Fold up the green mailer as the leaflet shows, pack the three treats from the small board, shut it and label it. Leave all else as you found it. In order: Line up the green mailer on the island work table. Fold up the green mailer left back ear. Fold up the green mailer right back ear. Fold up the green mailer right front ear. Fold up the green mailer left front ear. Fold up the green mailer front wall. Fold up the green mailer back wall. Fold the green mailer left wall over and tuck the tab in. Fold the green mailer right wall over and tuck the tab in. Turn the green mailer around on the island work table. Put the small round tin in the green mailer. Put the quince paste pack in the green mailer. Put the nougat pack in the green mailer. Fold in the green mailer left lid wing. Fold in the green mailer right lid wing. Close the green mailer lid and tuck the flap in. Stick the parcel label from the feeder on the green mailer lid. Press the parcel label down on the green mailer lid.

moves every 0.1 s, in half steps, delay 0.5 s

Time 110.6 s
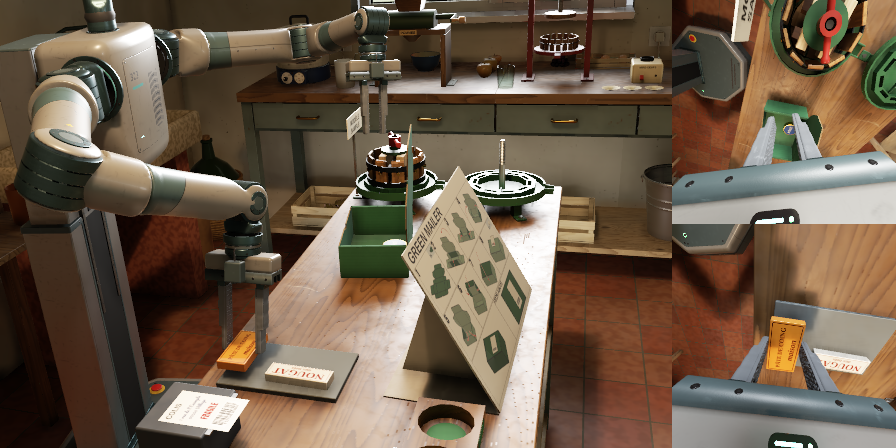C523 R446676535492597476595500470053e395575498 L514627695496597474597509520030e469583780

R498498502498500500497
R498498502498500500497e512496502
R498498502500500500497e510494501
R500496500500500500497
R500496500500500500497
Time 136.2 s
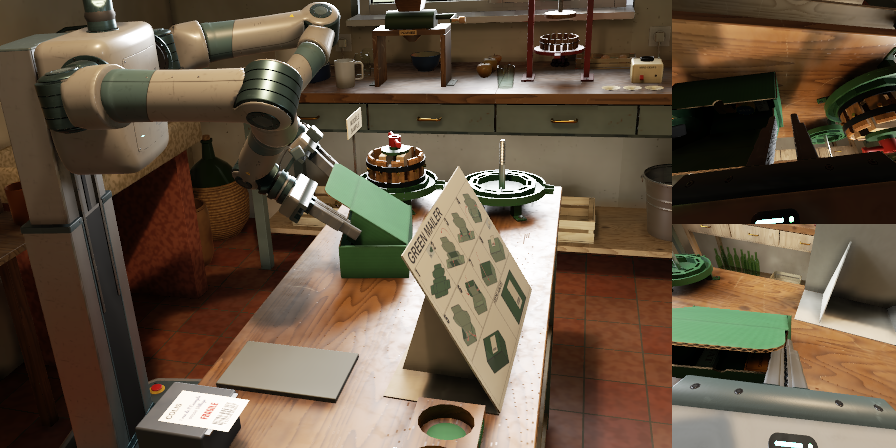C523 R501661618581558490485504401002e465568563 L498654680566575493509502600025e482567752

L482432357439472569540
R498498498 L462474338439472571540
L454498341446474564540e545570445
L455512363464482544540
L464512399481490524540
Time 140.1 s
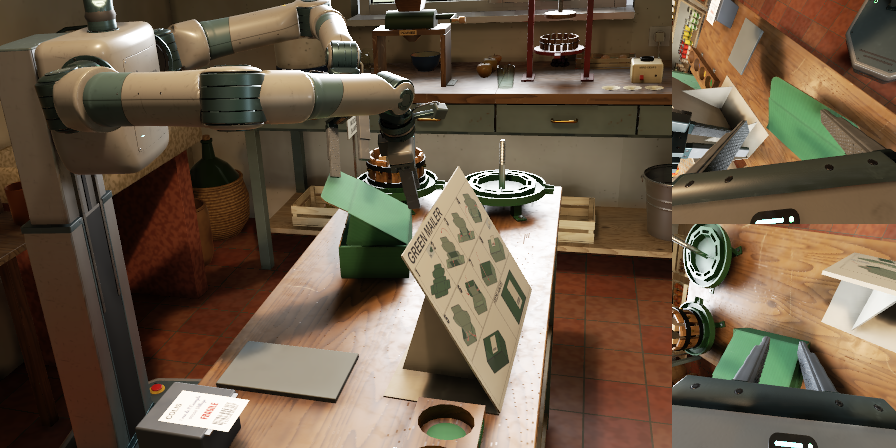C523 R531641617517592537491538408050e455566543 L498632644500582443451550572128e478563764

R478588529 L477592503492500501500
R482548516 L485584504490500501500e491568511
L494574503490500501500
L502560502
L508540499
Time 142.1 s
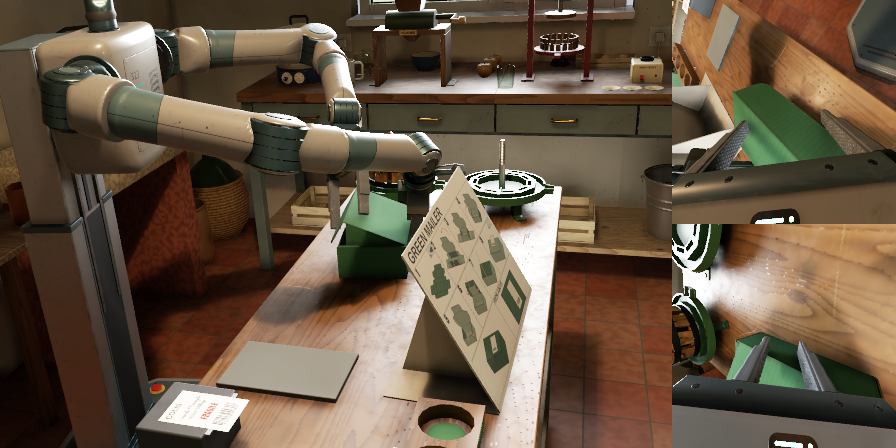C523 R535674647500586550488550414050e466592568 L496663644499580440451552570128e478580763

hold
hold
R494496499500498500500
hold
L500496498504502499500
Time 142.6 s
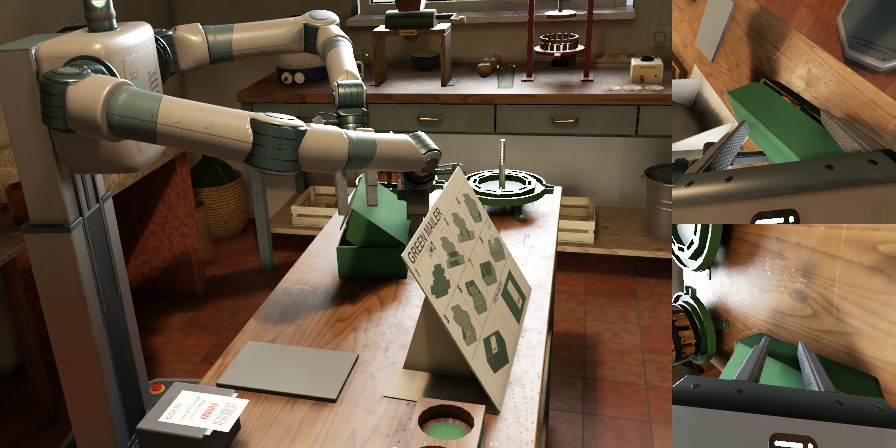C523 R535674647500586550488550414050e466592568 L501657642501587452452543576128e482571754

L501506494523502497500e513474443
Re505502511 L500518488545504494500
R494498499 L498526488551508492500
L495522491543510493500
L490520501533506494500
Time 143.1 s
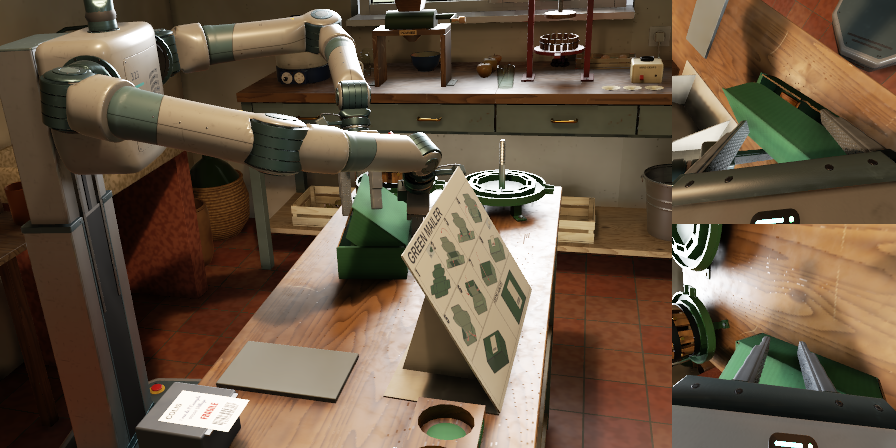C523 R534675647500586550489550414050e466592568 L503658642501589455452540578128e483571751

L487516504529498496500
L482516502533486496500
L478516495537474497500
L479520493532472498500
R498496498 L483522492522476499500
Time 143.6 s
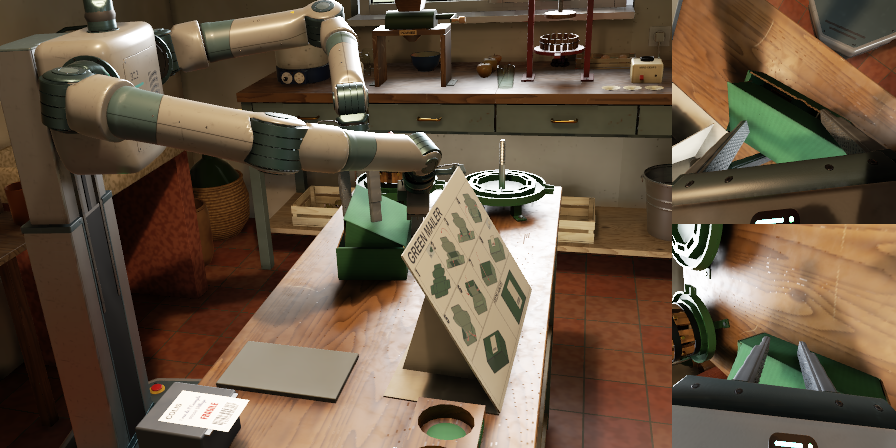C523 R534674647500586551489550414050e466591568 L503661640503597477455522587128e486564734

R503478488 L487522494514486500500
R509450479 L492518499508494499500
R509408461
R505372446
R491354430 L496488501
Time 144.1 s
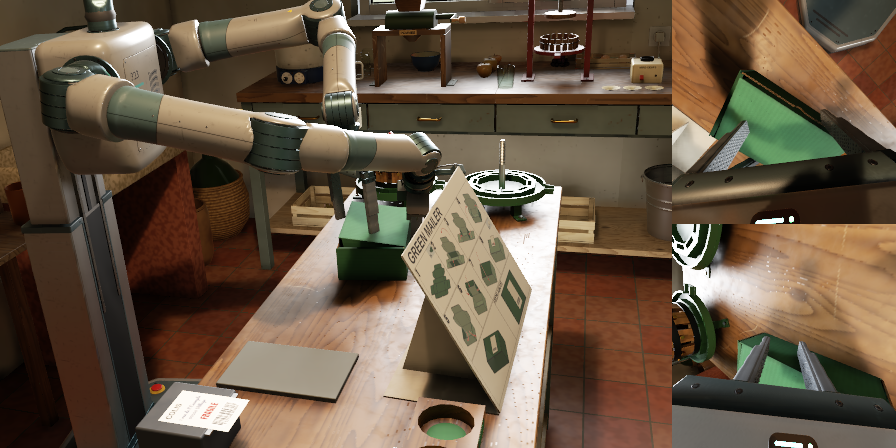C523 R534674647500586550489550414050e466591568 L500665639507600498444506583128e487560718

R471358414 L498468502502502502500
R443384392498504502500 L506444515502528500500
R421412375496510503480 L518424531500564498500e495456554
R408438363491524509500 L528420550499594496500e494456582
R405454357484540514500 L539420559497608496460e492464596
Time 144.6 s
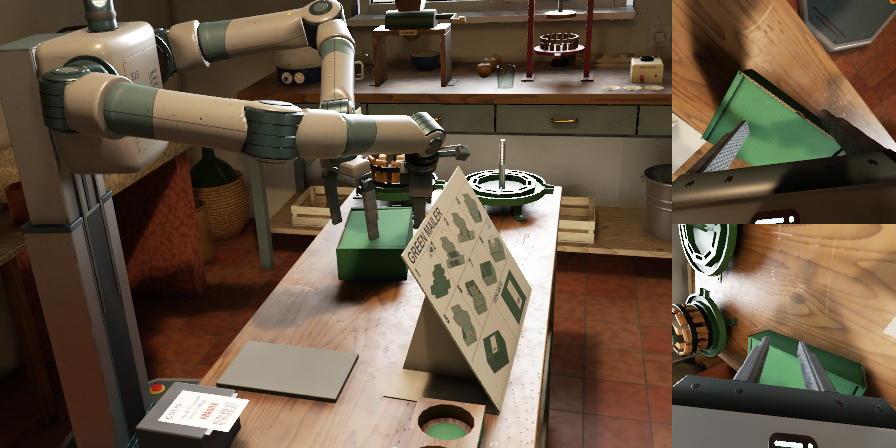C523 R536659640500586550489550414050e465585563 L499667639509600503441503580128e487561713

R410468354480550518500 L548436565497610496460e491484600
R416480352477554519500 L558454568497610496460e490498597
R420488353477554521500 L566472569499606496460
R424492353477554519500e418464433 L570480567499604496460
R424492355477554519500e417466439 L570486567499604496477
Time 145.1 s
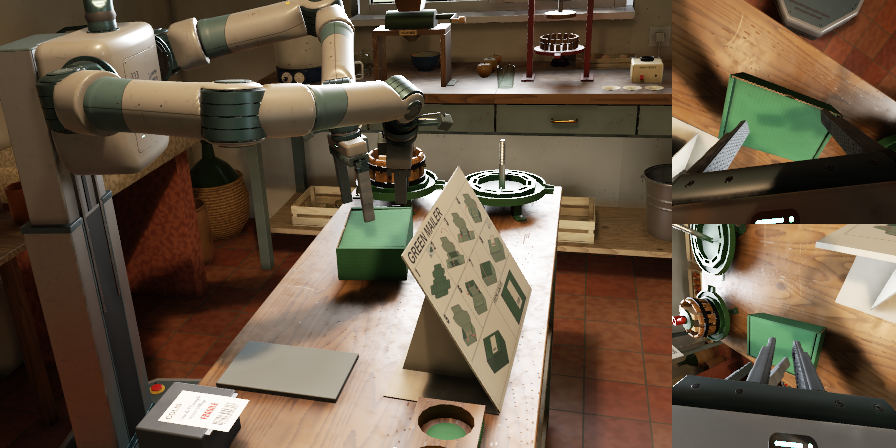C523 R523639616502588548481547414030e453569540 L502656644510600500473503596128e486555720

R424494355477552519500e420472446 L568490567499604496500e494554564
R426494366480550518500e427480455 L568490567497604496500e495564556
R440494388482542516500 L568492565497602496500e496572544
R454496414486532512500 L570492565497602494500e498566528
R472496448491518507500 L570492565497602494500e500552512
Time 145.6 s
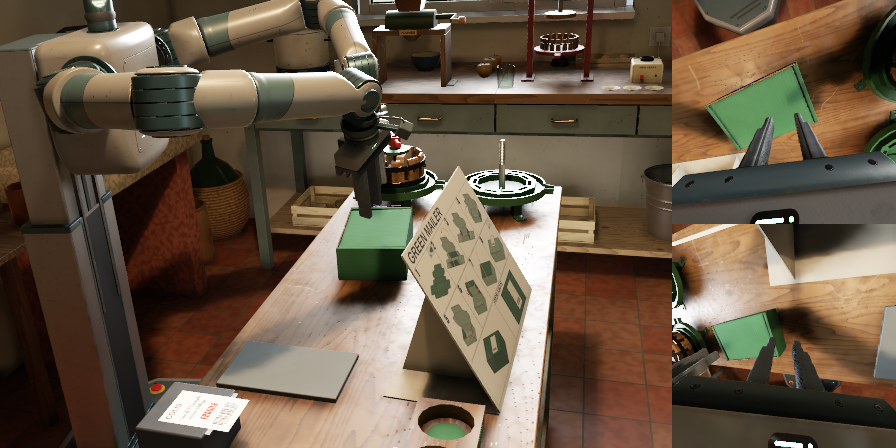C523 R506635586506595532444530423030e433558519 L515647657508599490548505588026e484553740

Re493502495 L570492567497602494500e502556500
L570490567499604494500e508550485
L568490567499604494500e510536471
L561492560499592494500e511518463
L550492549499576496500
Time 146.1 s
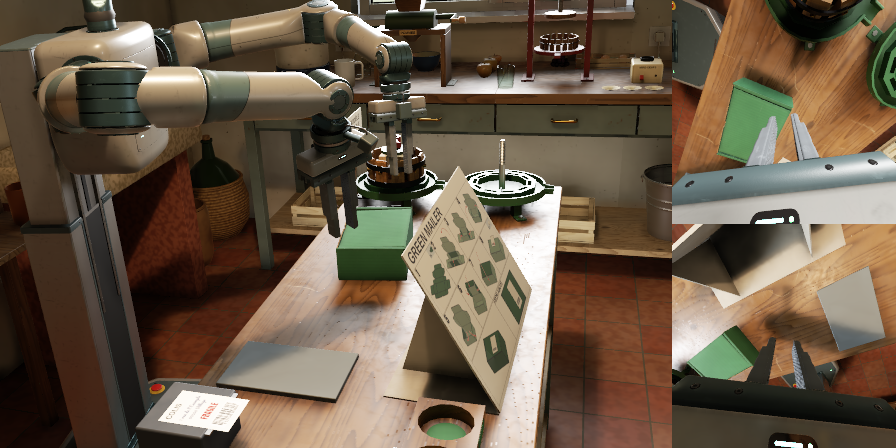C523 R493634561504598519420514441030e417554509 L530645671501599484595504532026e482565751

L532494532499552496500
hold
hold
hold
hold
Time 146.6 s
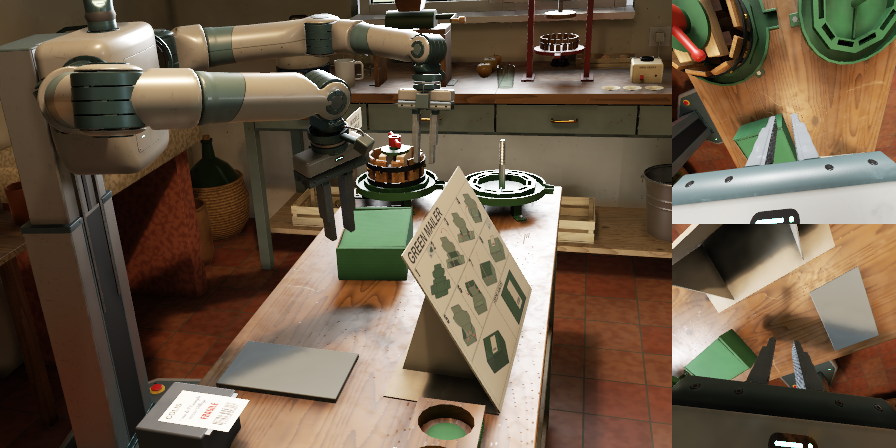C523 R493634559503598517419513443030e415554508 L545644684492598484593501462026e483573750

L498498502500500500500
hold
B500499501
L498498502 B498493505
B495483511
B492472519
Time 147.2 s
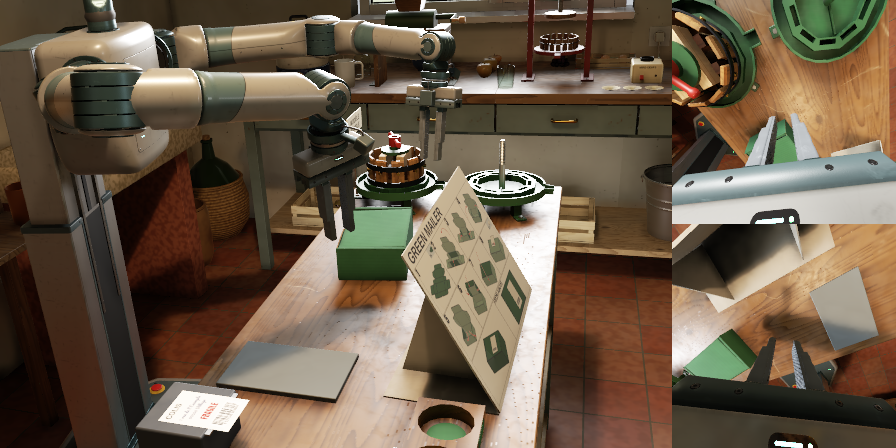C523 R493634559503598517419513443030e415554508 L548644687491599485585500447026e484573747

R495500495500502500500 B490462525
R495500493 B488452531
B487444536
B485439541
B484435543
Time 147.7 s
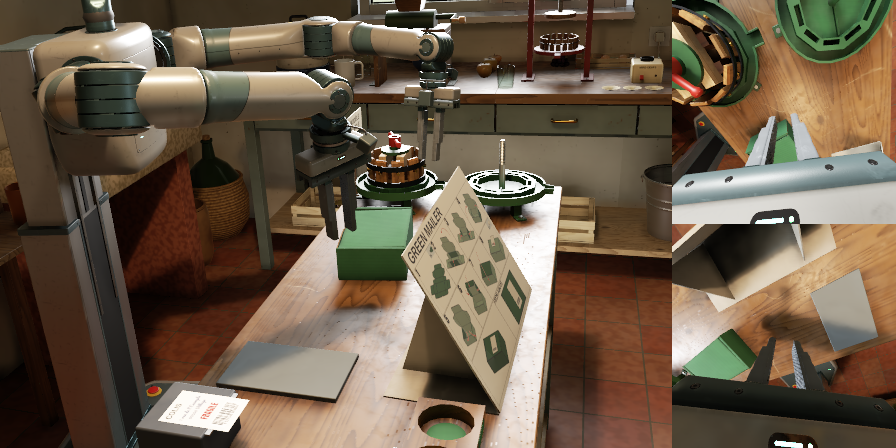C523 R493634559503598517420512441030e416554506 L546644688491598485586500449026e482573746

B484432545
B484431545
B484433544
B485437542
B486441539
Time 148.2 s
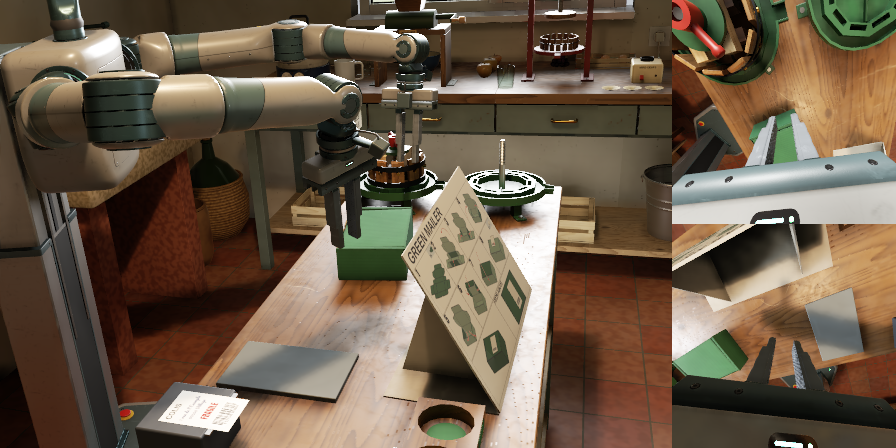C523 R496634550501598517428512432030e425554490 L532644684493598484592500460026e463573735

B487448535
B489456529
B491466523
B494476516
B497487509
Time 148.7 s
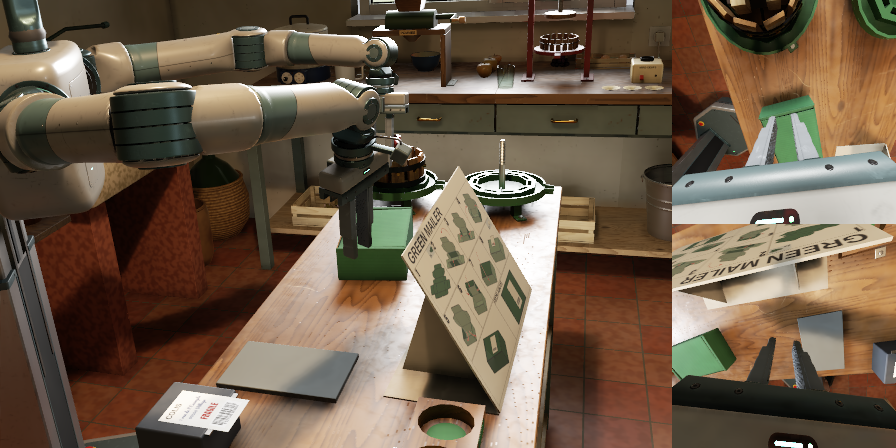C523 R501634539498598517439513421030e441554470 L515643677496599483597500475026e439573717

hold
hold
hold
hold
hold
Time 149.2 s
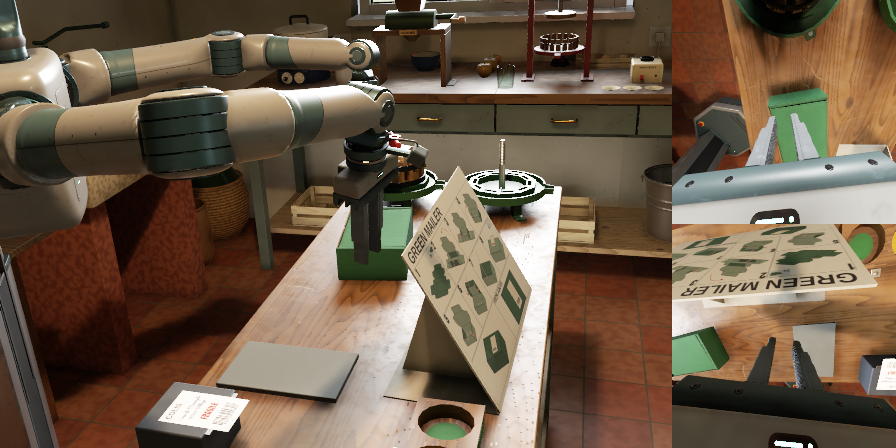C523 R504634534496598517446513417030e452554459 L507643673497599483599500483026e425574705

hold
hold
hold
hold
R482498484
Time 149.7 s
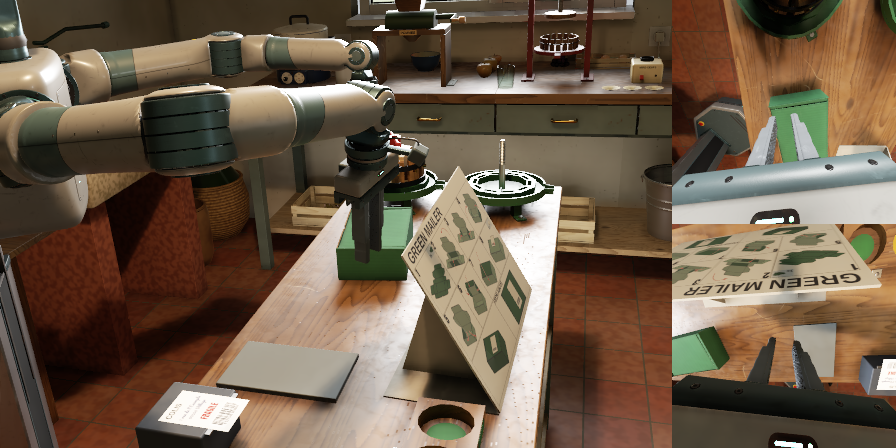C523 R504634535496598517447512416030e453554458 L507644674497598483599500483026e425573704

R467500462500502502500
R445502428495514511500
R427504406489528523500
R417506395482544534500
R411508390476554543500
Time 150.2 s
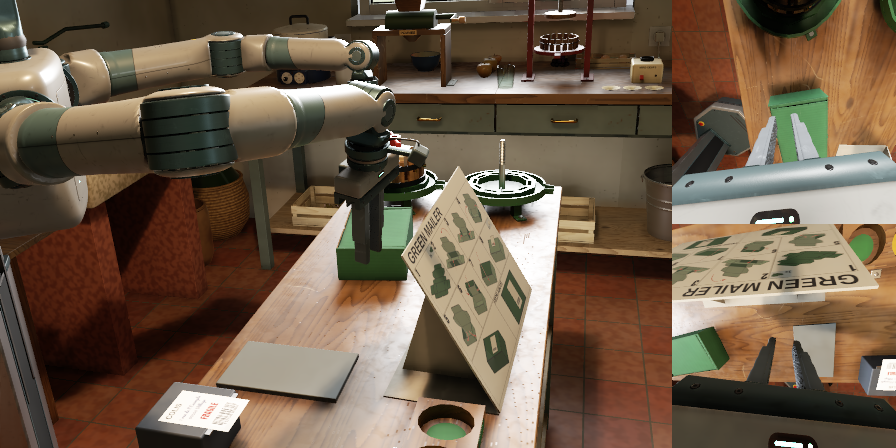C523 R504634534496598517447512416030e453554458 L507644673497598483599500483026e425573704

R411508390474560549500e471506472
R411506388473562551500
R411506388473562551500
R411504388473562551500
R411506388473562551500
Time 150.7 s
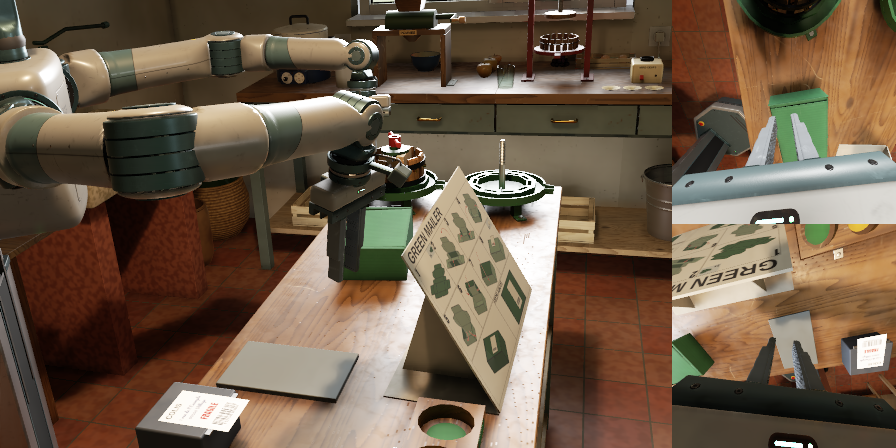C523 R492635518486598512433500426030e445556449 L507643673497598483599500483026e425573704

R411508388473562551500
R417520393473560551500
R428536402474558549500
R452566429476552543500
R479592459479546538500
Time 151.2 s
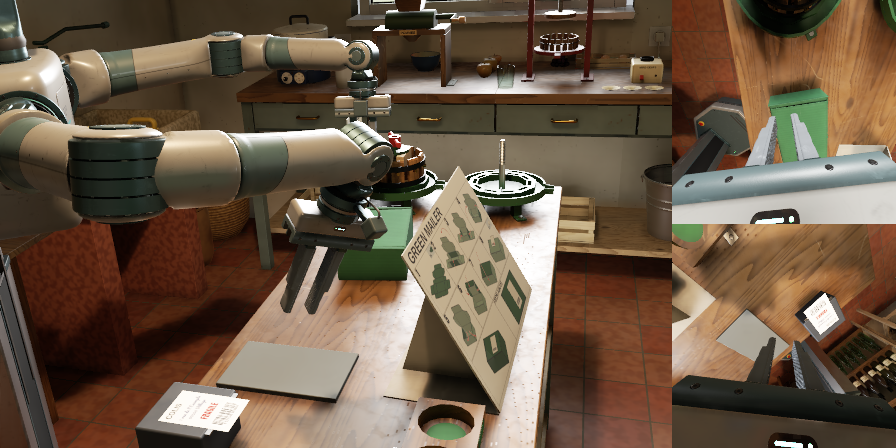C523 R476637497459591508415465460030e436560441 L507644673497598483599500483026e425574704

R494600485485532526500
R496590498
R494560503
R494530501
R496510501
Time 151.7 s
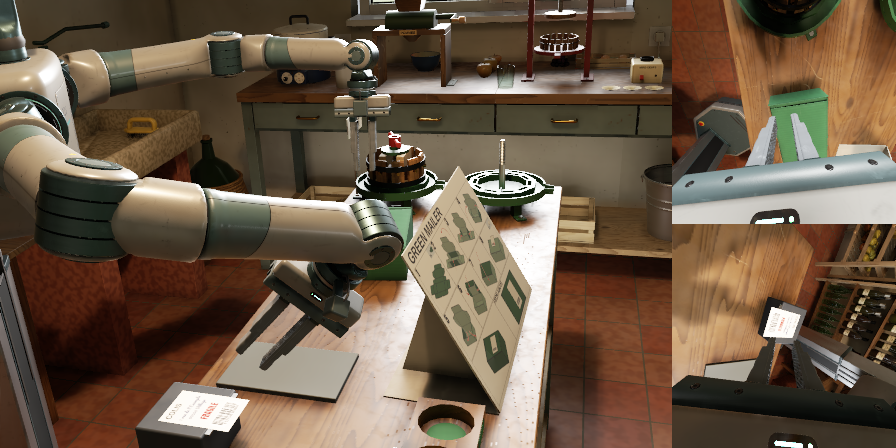C523 R460645475433572519428431509030e429567434 L507643673497598483599500483026e425574704

R498500502
hold
hold
hold
hold
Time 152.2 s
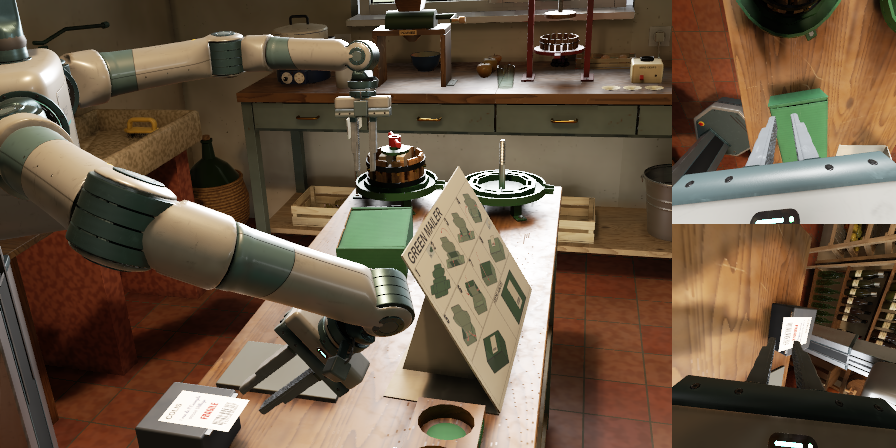C523 R459660474429566522437425520030e435572439 L507644673497598483599500483026e425574704

hold
R498496502
Re498514498
R498496502
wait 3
R490506503501500504500
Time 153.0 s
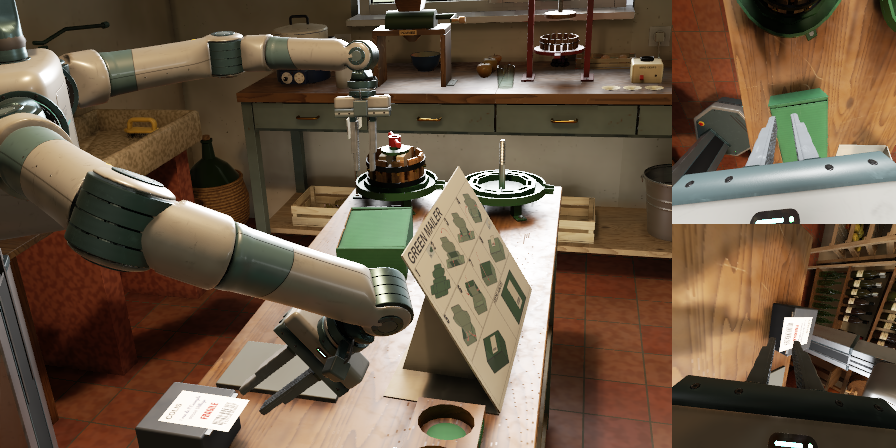C523 R459660474429567522436426520030e435572439 L507644673497598483599500483026e425574704

R482518502503500510500
R465532504504500517500
R455538504505500523500
R453532508507502521500
R459520509506502519500
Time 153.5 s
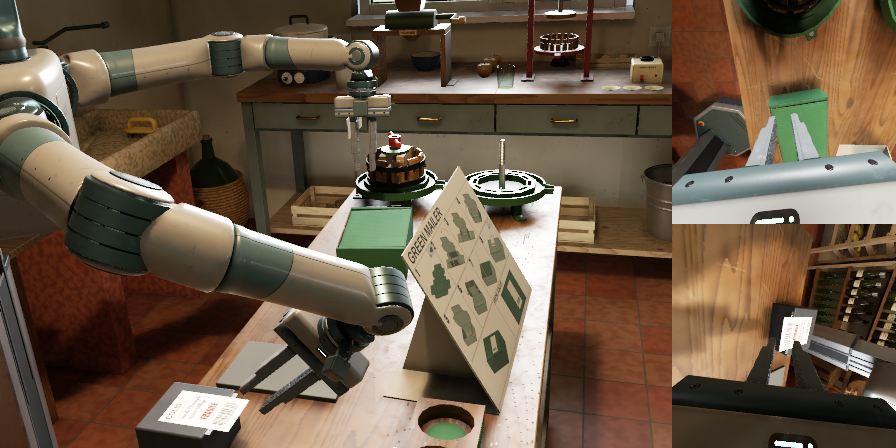C523 R459660474429567522436426520030e435573438 L507644673497598483599500483026e425574704

R471508508
R483500504501500504470
R494498503
hold
hold
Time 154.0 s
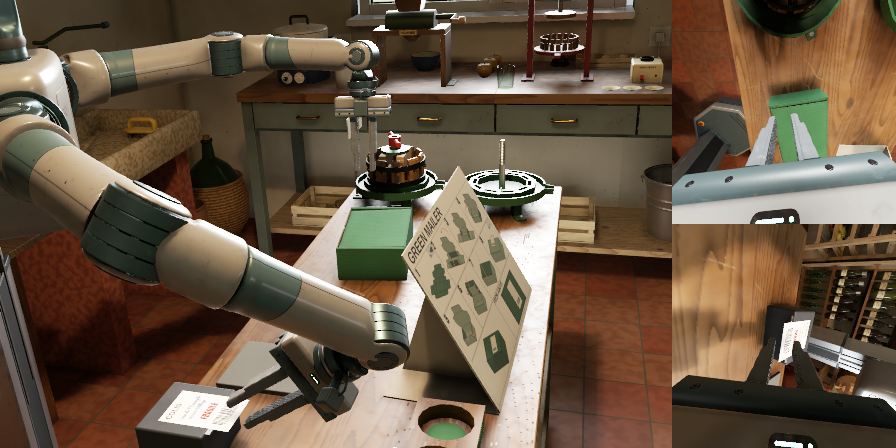C523 R452666475421556525447417517030e438577441 L507644673497598483599500483026e425574704

hold
hold
hold
hold
hold
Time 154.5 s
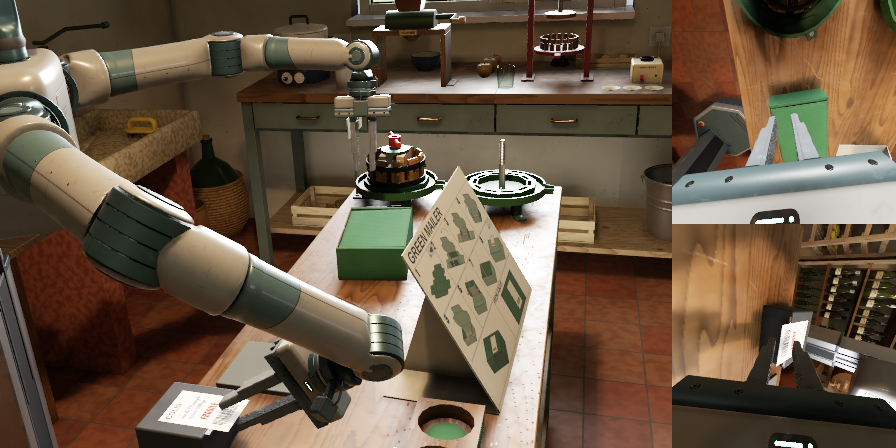C523 R450667475419553526449415516030e438579441 L507643673497598483599500483026e425574704

hold
R494500501
R496480501
R498452504499500496500
R504416513496500485500
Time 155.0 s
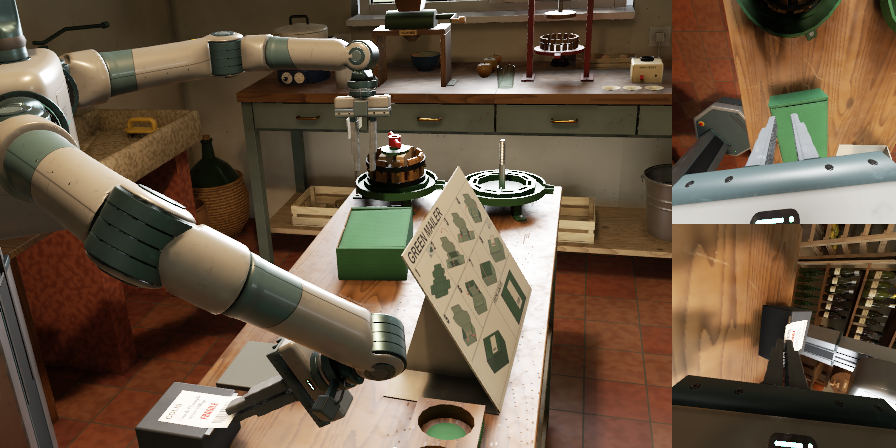C523 R450666475419553526450415516003e439579442 L507644673497598483599500483026e425574704

R513384524491498473500
R517370544490490465500
R518374565489478460500
R527400592493460459500
R538428614495444459500
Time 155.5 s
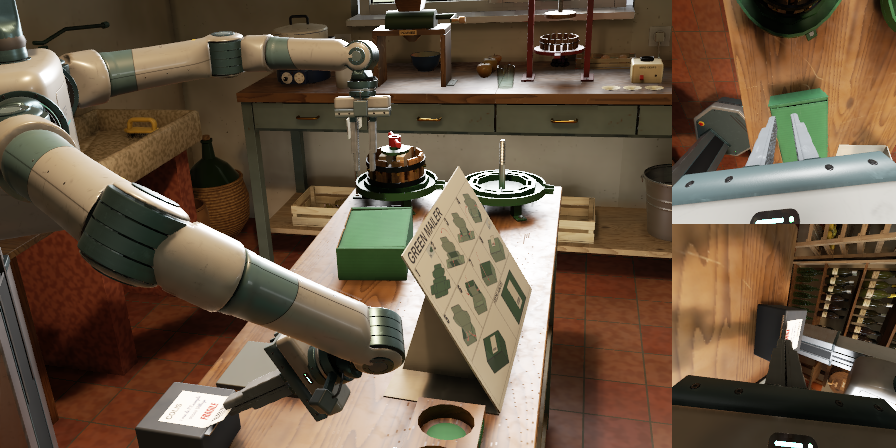C523 R450662476419553526450415516000e437578441 L507644673497598483599500483026e425574704

R546460629499430460500
R549480635503420460500
R549494637509414461500e607450608
R549496639513406463500
R551496639513400475500
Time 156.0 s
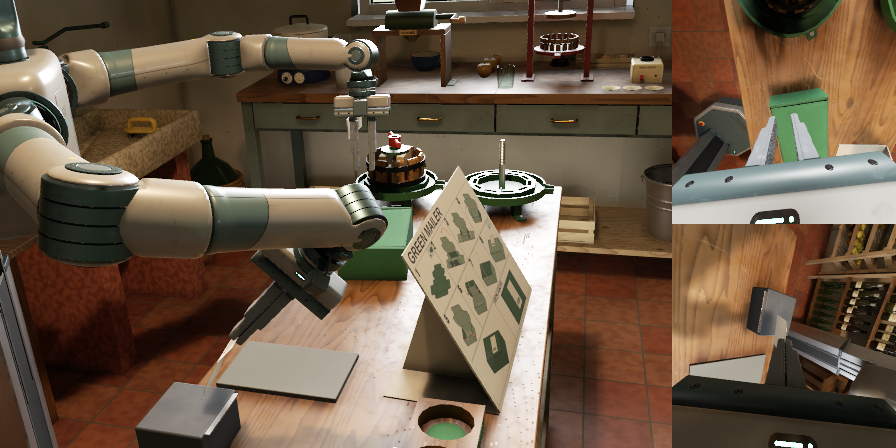C523 R455639487433574511427433511000e429568434 L506643673497598483599500483026e425574704

R551496639508396487500
R553498640504392497500
R553498640502390500500
R553498638502388500500e570486668
R551496637500386500500e553482656
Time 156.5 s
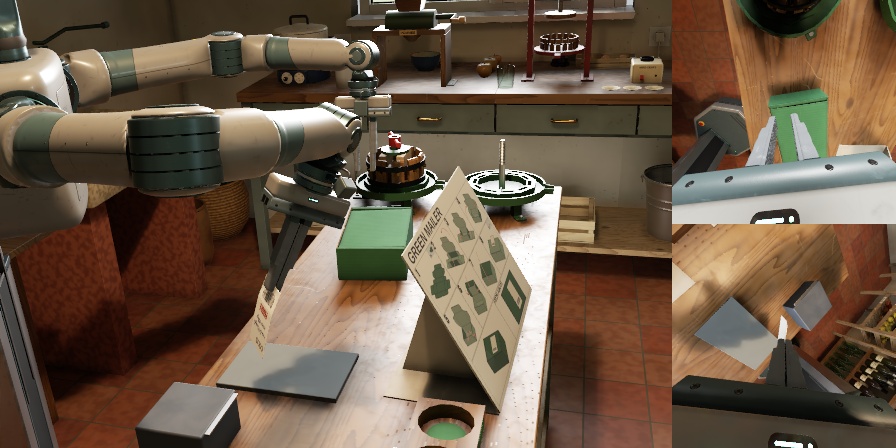C523 R466635515460590481419456461000e449558453 L507644673497598483599500483026e425573704

R549496635500386498500
R551496637500386498500
R551498636496388498500
R553498636492390497500
R553496636487394490500e506490626
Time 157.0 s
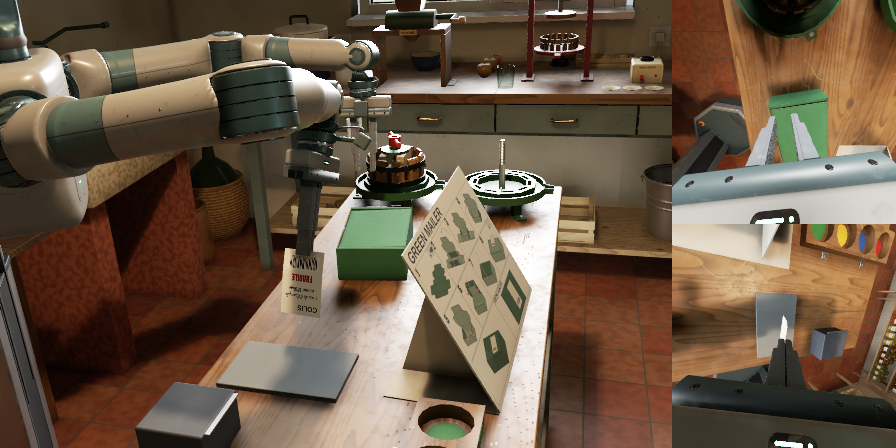C523 R478635544486591461471459414000e469553486 L507644674497598483599500483026e425573704

R553496636482398484500
R553496636481404477500
R553498636483410476500
R553498636485418474500
R549500635487426472500
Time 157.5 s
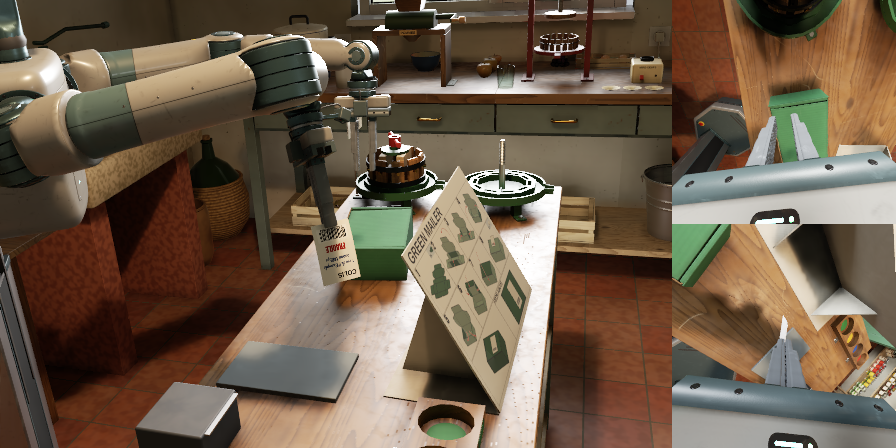C523 R489635573520590461543456421000e475551515 L507644674497598483599500483026e425573704

R545506637492440469500
R539512638494454469500e479520604
R531518639496472471500
R525522634497486477500
R517532607500496484500
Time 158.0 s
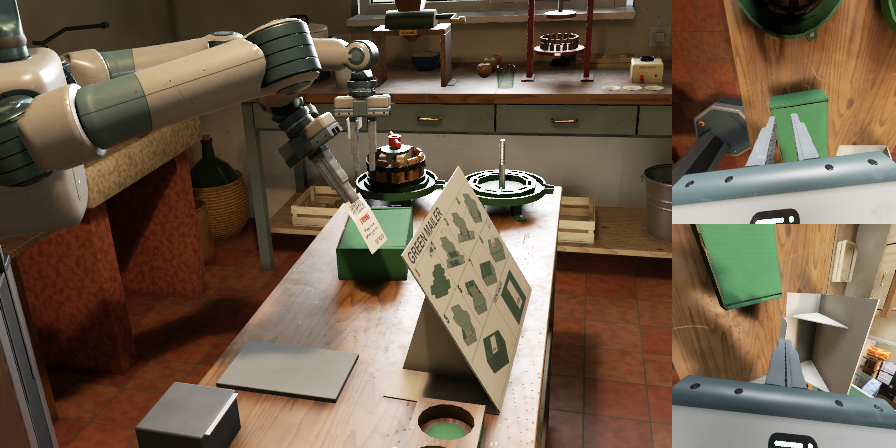C523 R500635602555579475573439468000e474549539 L507644674497598483599500483026e425573704

R513540570
R508532533
hold
hold
hold
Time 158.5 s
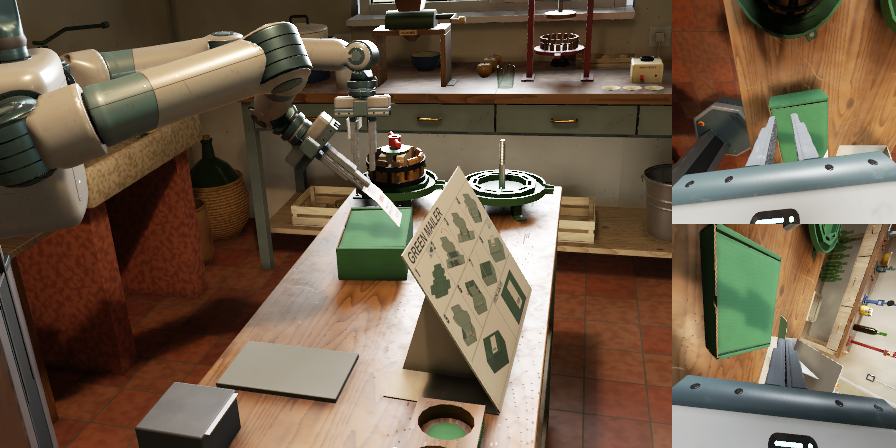C523 R508638631574566488565425491000e470553562 L507644674497598483599500483026e425573704

hold
hold
hold
hold
R501498492
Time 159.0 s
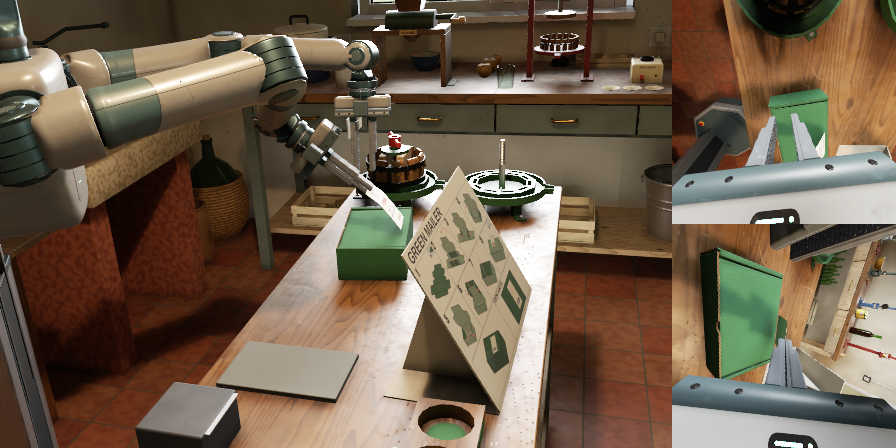C523 R509643638576564488563423490000e467560571 L507644674497598483599500483026e425573704

hold
R501498492
hold
hold
hold
R490508499
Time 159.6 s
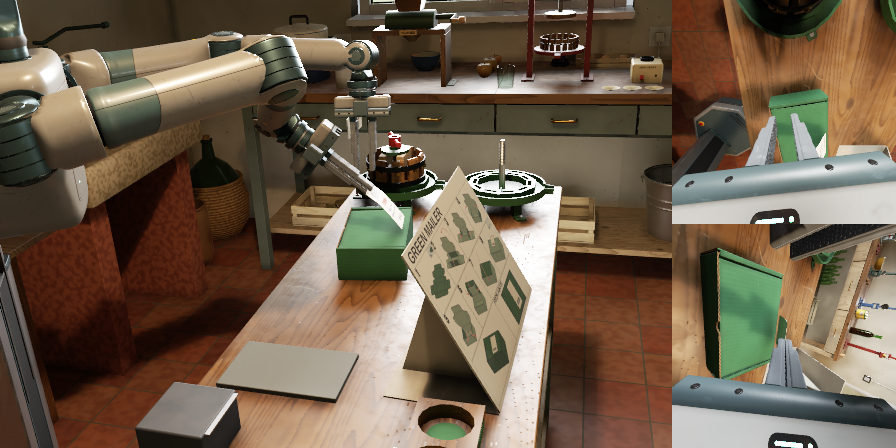C523 R509643638576564488563423490000e467560571 L507644674497598483599500483026e425573704

R482518500
R482526500
R486530498
R482538500
R474546501
R468552502
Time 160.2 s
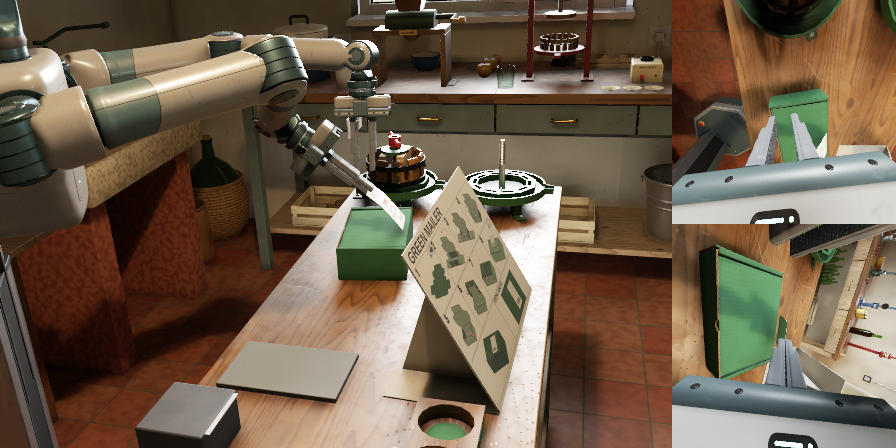C523 R509644637576564488563423490000e467560570 L507644674497598483599500483026e425573704

R468552502
R474546501
R480540501
R488524500
R492512499500500500513
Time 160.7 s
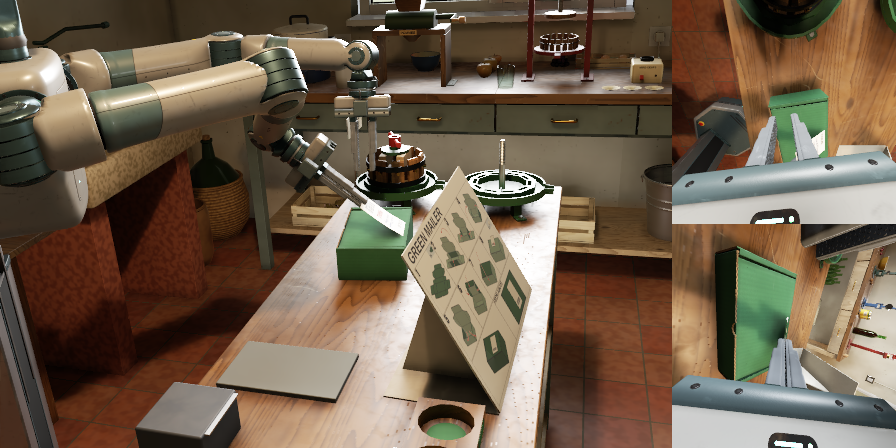C523 R505652638576564488563423490000e466565573 L507644674497598483599500483026e425573704

hold
hold
hold
R496496498
R480494496
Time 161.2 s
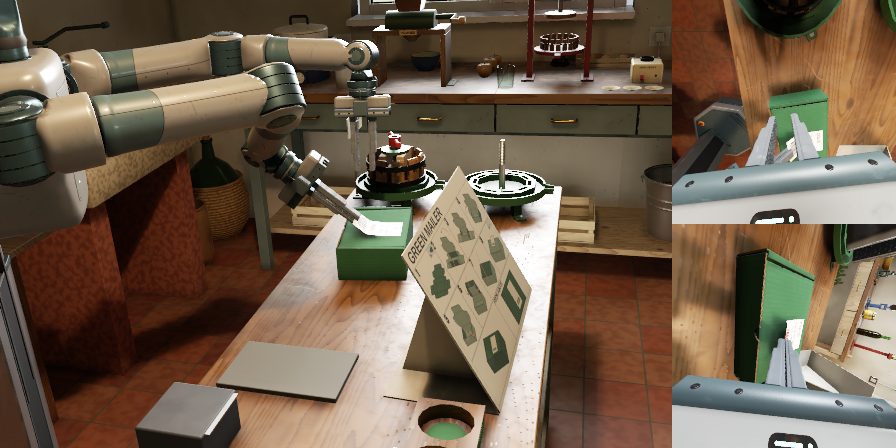C523 R501661638576564488563423490000e465572576 L507644674497598483599500483026e425573704

R463488493502500502500 L499498492
R449480486502500514500 L500504468504500499500
R449468473504500529500 L504514436506500497500
R459450438507500543500 L510528388512500498500
R470434401507500553540e555430354 L515540353517498496500e552512424
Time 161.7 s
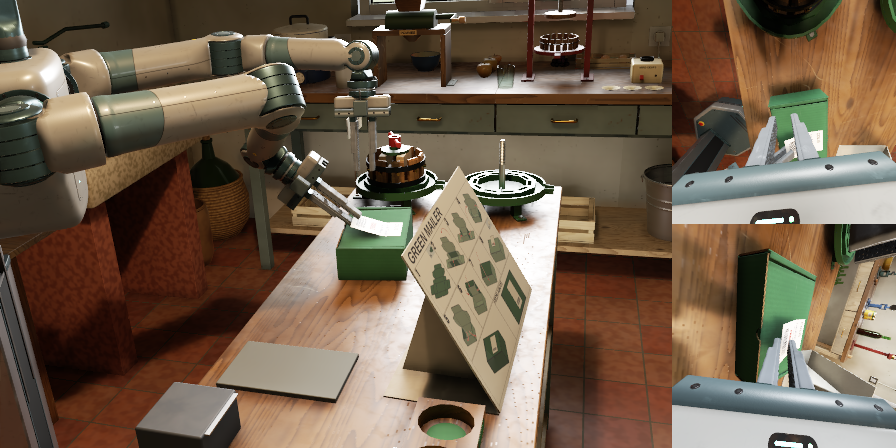C523 R500661639576564488563423490013e465572576 L507644674497598483599500483026e425573704

R482428373509500560540e556430316 L517554333519498494500e561516403
R488430357509500560540e543442300 L514566341519498494500e556522392
R488436353508500551516e529458302 L508576386515498494500
R492442358507500539500e513466316 L504582438513498496500
R493452378503502525500e503474351 L499574478
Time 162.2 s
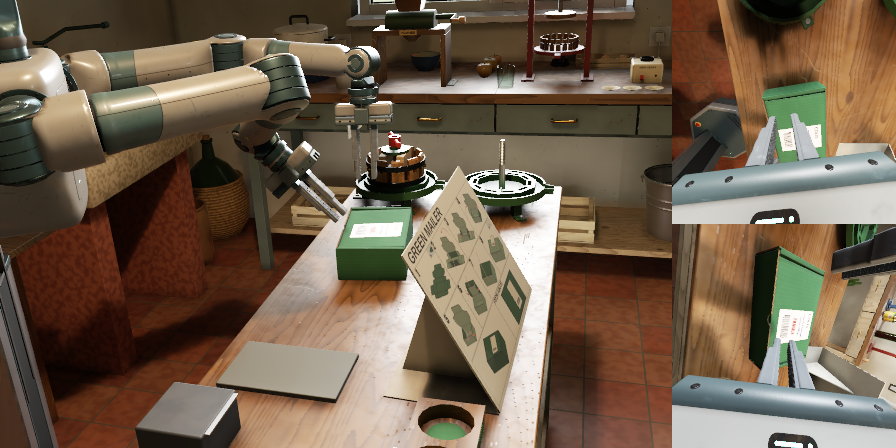C523 R491655633565576490575435489013e468567570 L508647663498599487599500484026e427574701

R494464404 L497560494
R495478441 L496536499
L498514502
L498492502
R500498498500500500500 L498478502500500500540
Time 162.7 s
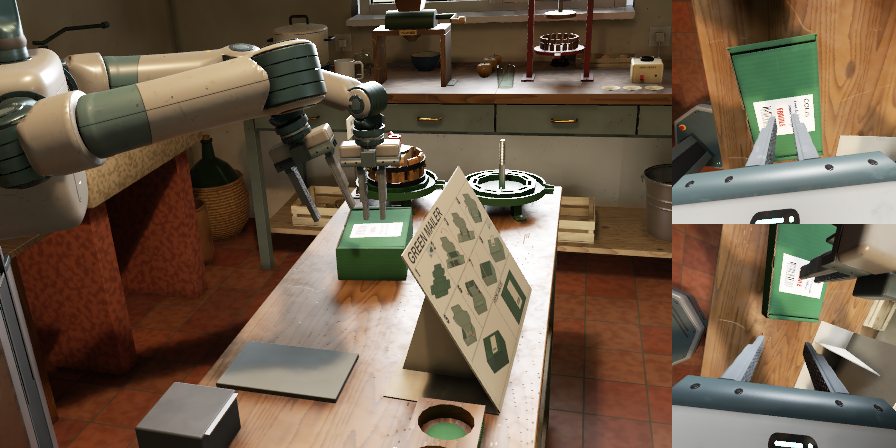C523 R489642604534594496593466486069e476555531 L510662637502600499599498485026e437579683

R500498500 L498474502500500500540
L498478500500500500540
L496490499500500500521
L496496499
hold
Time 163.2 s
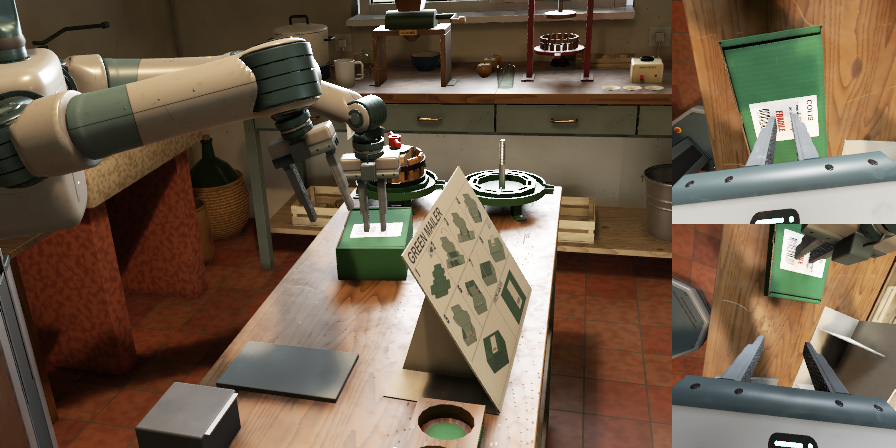C523 R489638594531595495594469485069e476552516 L510667637502600500599498485026e438583682

hold
hold
L496500499
L496514499
L498528500
L498528502
